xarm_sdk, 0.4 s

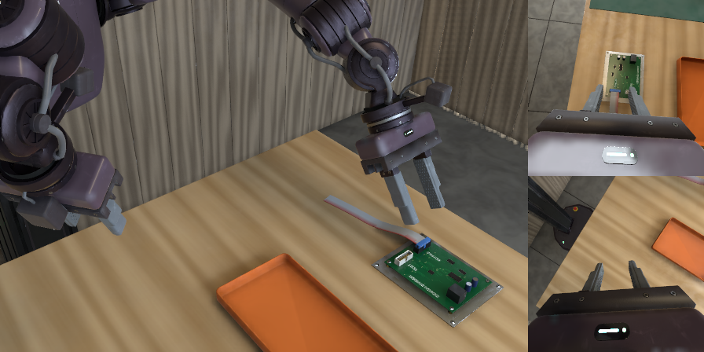R 560 -204 159, -20 41 -89, 91 42 -1, 46. L 796 152 77, 58 -11 -81, -19 -98 0, 46. Camera 1022 -454 570, -52 62 -58, 76 65 0
right.set_servo_cartesian([560.2, -204.4, 158.9, -179.6, -26.9, 114.7])
right.set_gripper_position(354)
left.set_servo_cartesian([796.3, 152.4, 77.2, -179.9, -36.0, -11.2])
left.set_gripper_position(354)

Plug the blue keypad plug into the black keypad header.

right.set_servo_cartesian([560.2, -204.3, 159.0, -179.5, -26.9, 114.6])
left.set_servo_cartesian([780.3, 155.5, 123.9, -180.0, -35.9, -11.2])
